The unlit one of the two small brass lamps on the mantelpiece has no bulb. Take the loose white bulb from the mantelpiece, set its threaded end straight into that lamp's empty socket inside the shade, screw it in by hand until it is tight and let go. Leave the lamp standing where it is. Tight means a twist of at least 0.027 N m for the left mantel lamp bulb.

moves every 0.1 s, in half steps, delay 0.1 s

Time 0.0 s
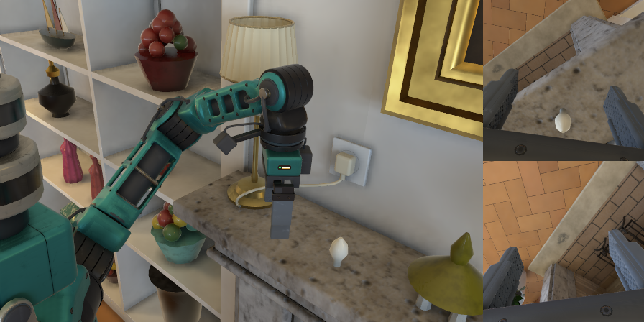C527 R545637282500600500496500600094e491593233 L516599394500600500497500600094e471578441

hold
L500502500497492497500
L500504500496480493500e478492508
L501508502494466487500
L503508500488452484500e466500522
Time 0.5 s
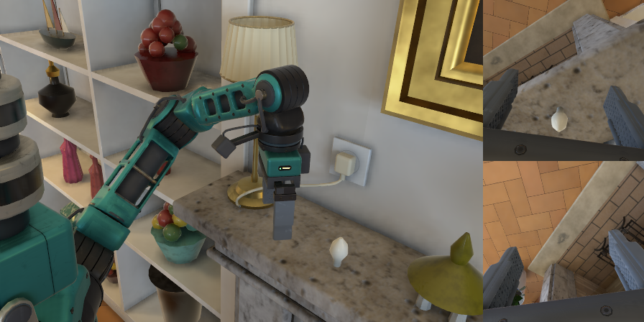C527 R545637282500600500496500600094e491593233 L516600394504600498486502599094e468577442

L504510502484446482500
L504510505484446482500
L504510507480446483500
L504510507478446484496
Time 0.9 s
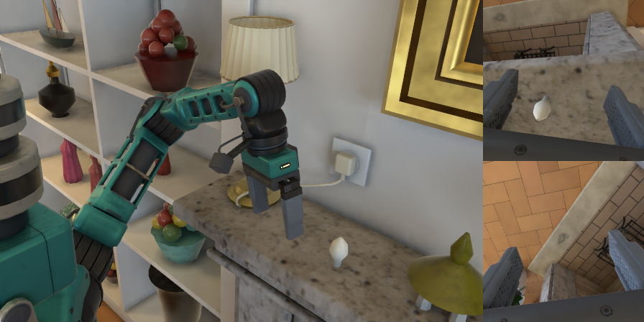C527 R545637282500600500496500600094e491593233 L516602394520598492449517585094e462579447

L505510509477448486500
L506510510474448485491
L506508513473448487500
L506508513471450488495
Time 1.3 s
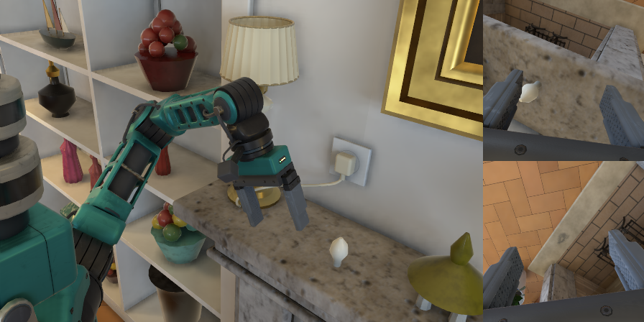C527 R545637282500600500496500600094e491593233 L518604396536592485424538553085e455585454

L508508512467452489500
L508508512465452490495
L508506512465452490500
L510506512462454490495
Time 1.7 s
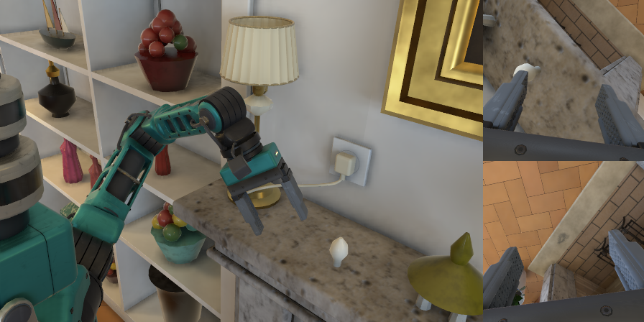C527 R545637282500600500496500600094e491593233 L519606399550584479416553511075e449592459

L512506514461456491500
L512508514459458493495
L512508514458458494500
L512508514455460494500
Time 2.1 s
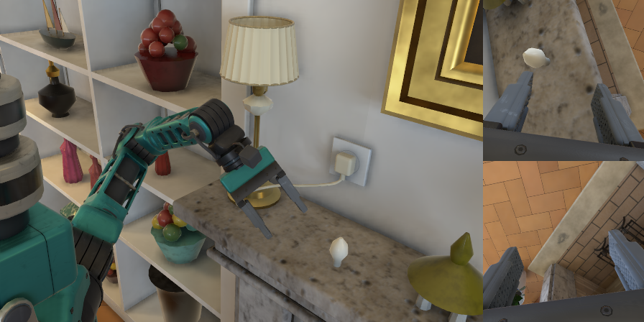C527 R545637282500600500496500600094e491593233 L522607402563573474423554467065e444601463

L513508512454462495500
L515506511454464495500
L518506508451466495500
L518508508449468496500
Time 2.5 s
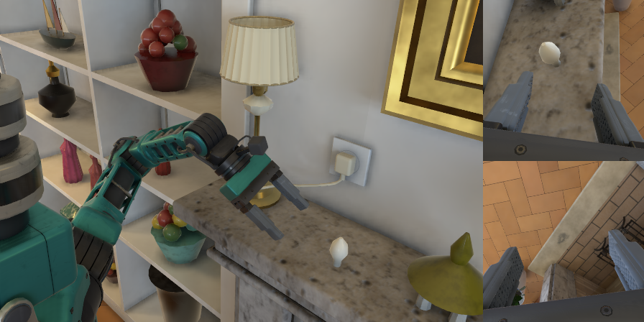C527 R545637282500600500496500600094e491593233 L525609405574560470440538430065e439611466

L517508507451472498500
L518508506453476498500
L520508504462480499500
L520510504473486499500
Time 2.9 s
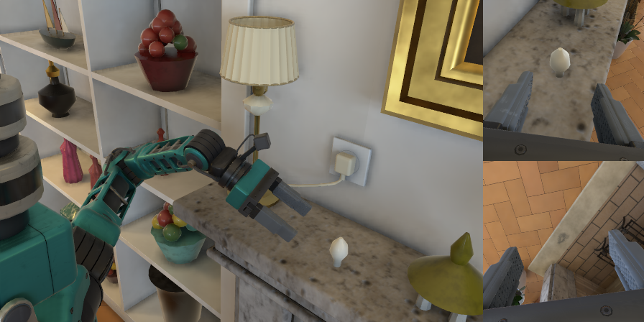C527 R545637282500600500496500600094e491593233 L529611406581547466457509410065e434618467

L515508503484492500500
hold
L502500499499500498500
L500500500
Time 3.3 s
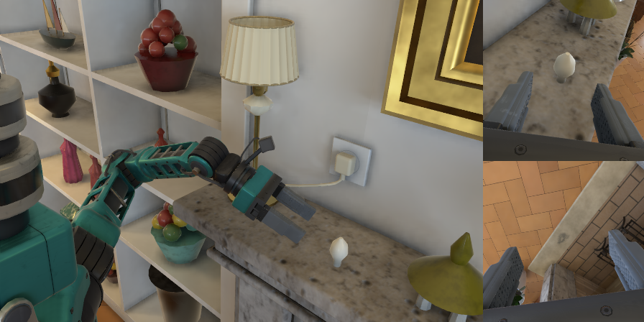C527 R545637282500600500496500600094e491593233 L531612406583543465462500408065e433619467

L500502500500500500494
L510506496
L526516488500500500486
L542524482
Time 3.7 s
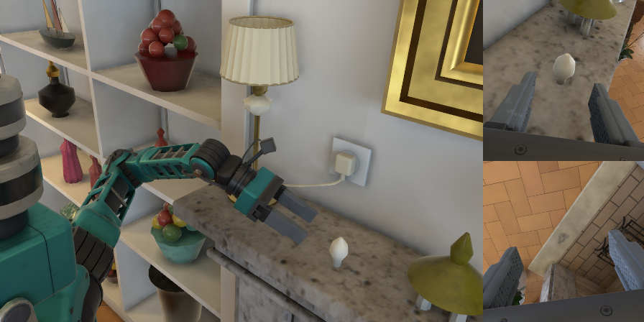C527 R545637282500600500496500600094e491593233 L533613406583543465462500408055e434619467

L551530477502500499496e534462494
L551528477
L544522481500500500500
L532520485
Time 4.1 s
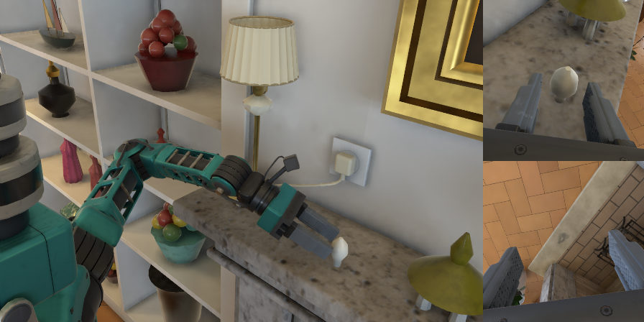C527 R545637282500600500496500600094e491593233 L544619401583543465462500408046e441612466

L523512490
L515506495
hold
hold
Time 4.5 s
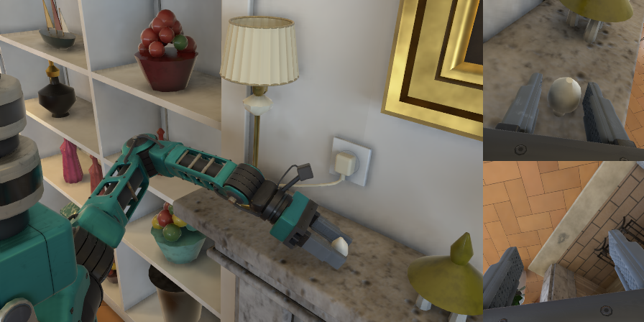C527 R545637282500600500496500600094e491593233 L549621399583543465461500408046e446608465

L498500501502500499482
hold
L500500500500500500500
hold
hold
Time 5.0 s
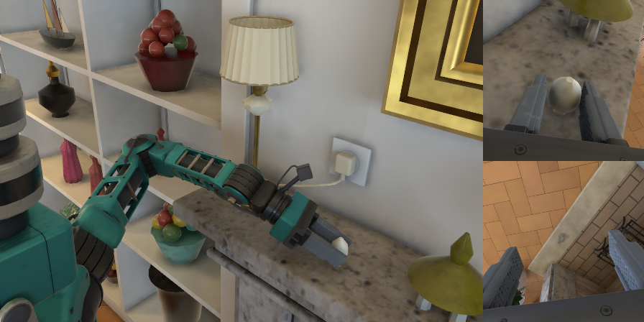C527 R545637282500600500496500600094e491593233 L548621399583543465462500408033e446608465

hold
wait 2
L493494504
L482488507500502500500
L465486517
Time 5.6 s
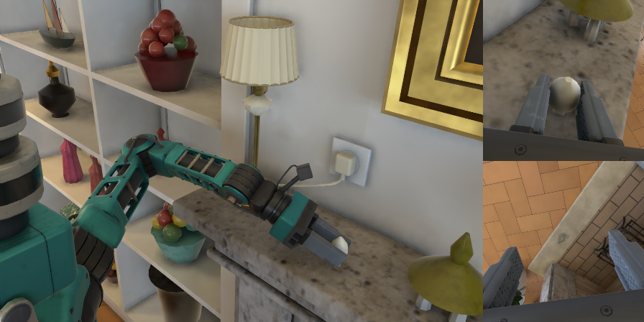C527 R545637282500600500496500600094e491593233 L548621399583543465462500408032e446608465

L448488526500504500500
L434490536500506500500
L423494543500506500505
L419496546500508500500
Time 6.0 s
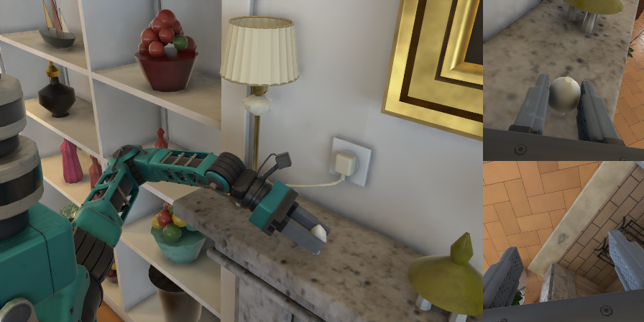C527 R545637282500600500496500600094e491593233 L537618405582543463459500409033e435618467

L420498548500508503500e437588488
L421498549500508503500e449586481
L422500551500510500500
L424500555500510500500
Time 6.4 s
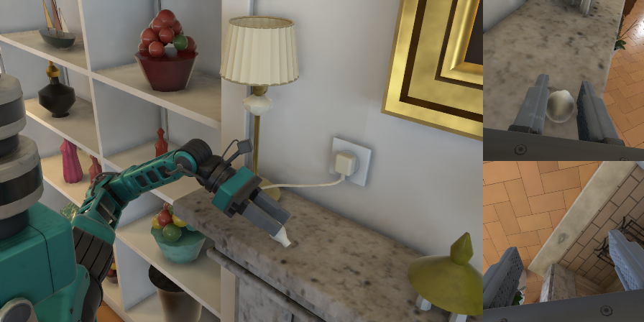C527 R545637282500600500496500600094e491593233 L519617416580543458454500411033e421637464

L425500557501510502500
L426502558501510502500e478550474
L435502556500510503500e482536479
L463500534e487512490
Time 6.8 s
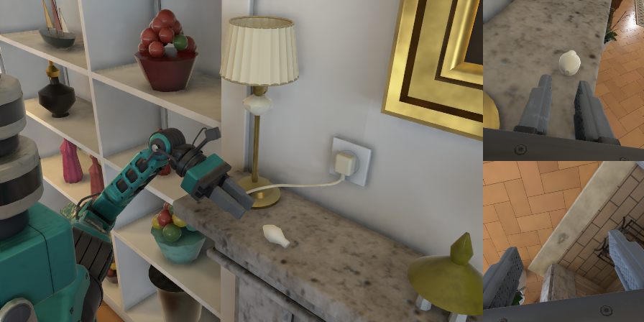C527 R545637282500600500496500600094e491593233 L503618428577543453448501415028e414651458

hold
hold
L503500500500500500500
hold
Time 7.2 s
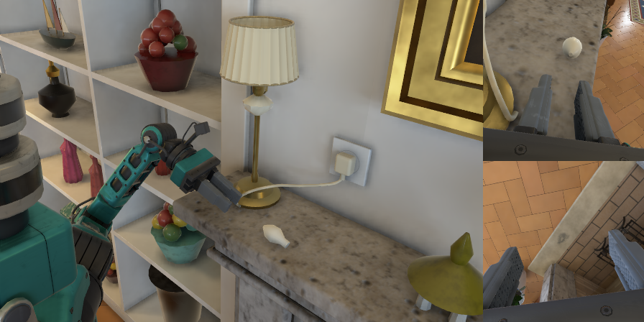C527 R545637282500600500496500600094e491593233 L498618432575543451445500416028e412652457

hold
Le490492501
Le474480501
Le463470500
